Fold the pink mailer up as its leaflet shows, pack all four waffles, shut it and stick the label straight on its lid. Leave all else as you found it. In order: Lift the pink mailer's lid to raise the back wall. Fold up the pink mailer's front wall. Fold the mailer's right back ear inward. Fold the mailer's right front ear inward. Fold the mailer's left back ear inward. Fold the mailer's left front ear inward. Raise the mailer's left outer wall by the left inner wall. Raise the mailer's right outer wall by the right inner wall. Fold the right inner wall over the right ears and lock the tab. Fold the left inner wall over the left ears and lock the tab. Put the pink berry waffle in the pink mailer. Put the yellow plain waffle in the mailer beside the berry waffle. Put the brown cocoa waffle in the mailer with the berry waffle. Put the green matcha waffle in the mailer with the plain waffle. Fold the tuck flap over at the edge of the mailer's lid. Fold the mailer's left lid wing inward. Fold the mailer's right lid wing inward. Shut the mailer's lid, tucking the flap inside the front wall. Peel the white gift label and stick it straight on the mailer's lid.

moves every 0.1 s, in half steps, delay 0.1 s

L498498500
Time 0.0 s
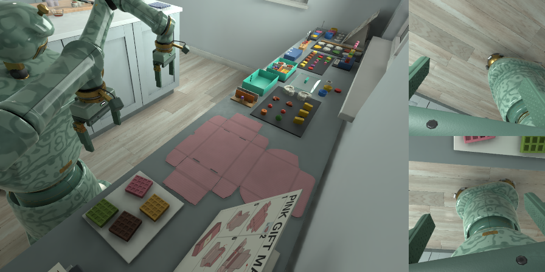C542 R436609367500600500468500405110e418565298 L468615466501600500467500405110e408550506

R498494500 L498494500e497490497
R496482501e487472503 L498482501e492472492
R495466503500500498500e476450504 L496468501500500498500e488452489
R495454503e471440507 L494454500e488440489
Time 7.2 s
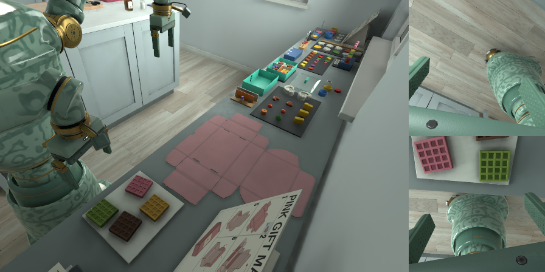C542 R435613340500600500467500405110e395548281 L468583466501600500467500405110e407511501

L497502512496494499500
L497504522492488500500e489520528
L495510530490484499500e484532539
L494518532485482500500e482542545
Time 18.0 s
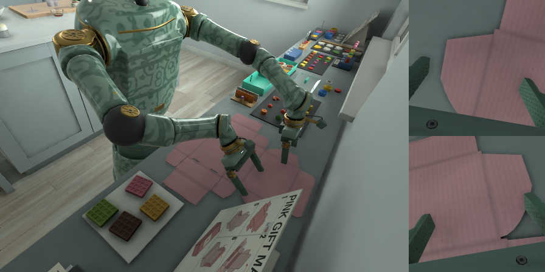C542 R550644358557571459441500419110e461580346 L592642392517597483441496419110e552578466

hold
hold
hold
R504518501 L500520497499500499500
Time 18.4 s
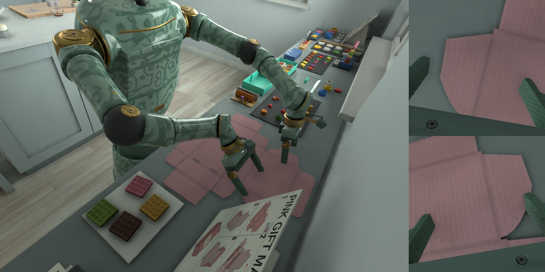C542 R550644358557571459441500419110e461580346 L592642391517597483441496419110e552578466

R507534501 L498540493497500497500
R504538501e509518511 L497542495
R501530501e506512508 L496528496
R499522501 L491514489
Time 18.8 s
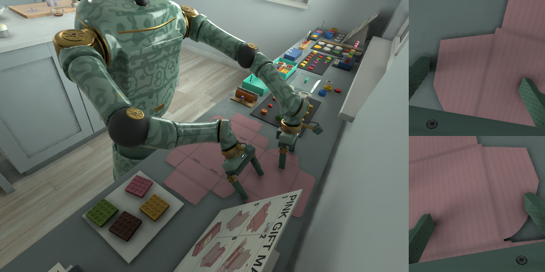C542 R551649358557570458441500419110e462582348 L592648391518597482441496419110e550582465

L485512481
L485504481
L488492484
L495480490
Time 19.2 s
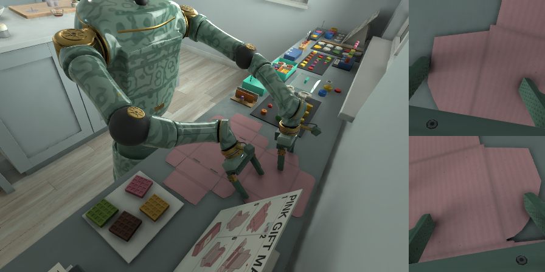C542 R552649359558569457441499419110e463583349 L590648389520597483441498419110e548582462

L492472488496500502500
L490470484
L487472481
L484472478
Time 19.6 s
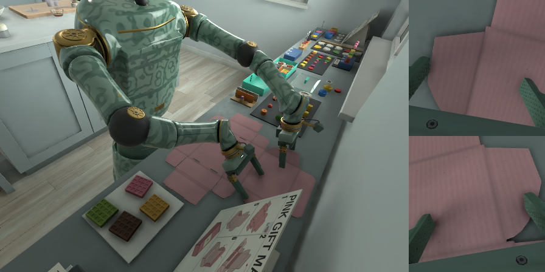C542 R552649359558569457441499419110e462583348 L590643388520596482442497419110e549580463

L483472474e493478486
L478474470
L477478469
L475484465
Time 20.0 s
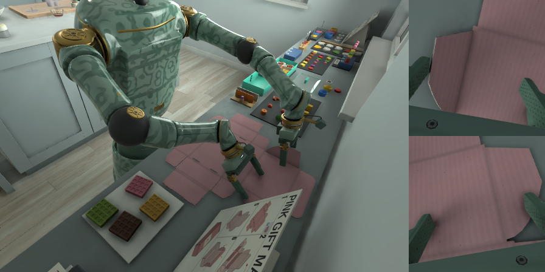C542 R552649359558569457441499419110e462583349 L588638385520596483442498419110e548576460

R493518505 L477488469495500506500
R473498522 L495486493487500512500
R450478544 L519486524477500517500
R436474566e484490485 L528490544473500522500
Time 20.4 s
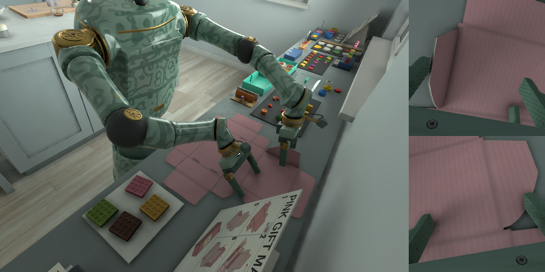C542 R547649361557570458441500419110e461583348 L585634382516596478442491419110e548574459

R423486581e490500494 L526496549473500522500
R413498586e496514502 L523504547476500521500
R412504585500500503500e502522507 L524508545476502521500
R415502585e508528515 L524508545476502521500
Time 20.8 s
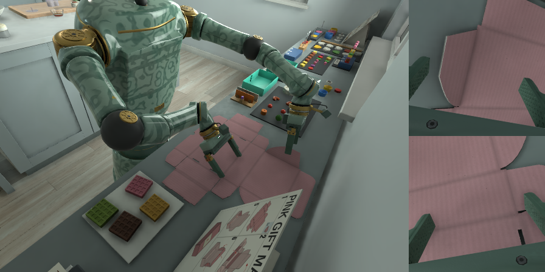C542 R531646378558570459442500419110e459583346 L591634392501592460445467423110e557577476

R415502585e513536522 L523508547476500521500
R424500577e516538527 L519506538481500518500
R436502563e509548526 L515506529485502514500
R461500538e501538520 L508502515
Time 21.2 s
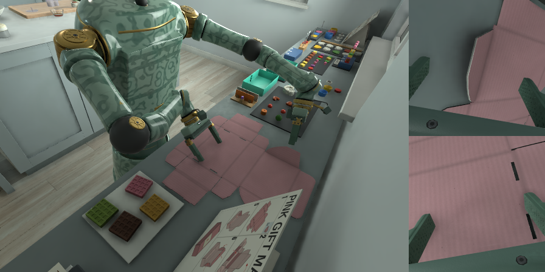C542 R515646395558571459442500419110e461590350 L596635400488584446450448431110e559583488

L502502507497500503500
hold
hold
hold
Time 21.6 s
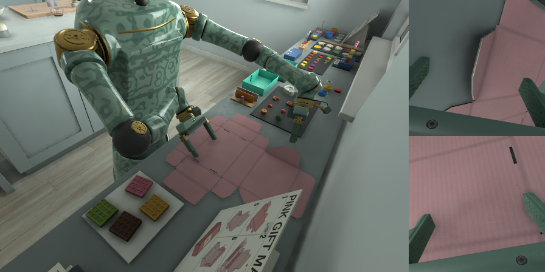C542 R512646398558571459442500419110e461594352 L596636402486582444451445432110e559585489

R499500501
R499504501 L497502497500500500460
R499514501500502500500e493518505 L496508496500500500460
R499522499e486532507 L497512495500502500460
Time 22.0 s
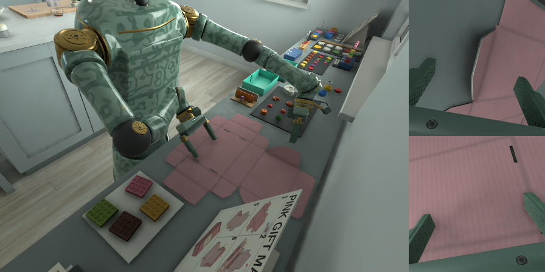C542 R512646398557571459442500419110e461595352 L596636401486582444451445432081e559585489

R499530499e483534507 L497514495500502500470
R499526499 L494518489
L486526480
R496526499 L481524470
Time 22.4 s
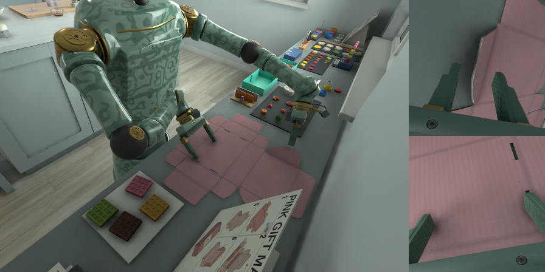C542 R512648398559569457441500419110e459600353 L595640400485582444450445433040e558586487

L478512465
L483502471
L487502481
L494504489
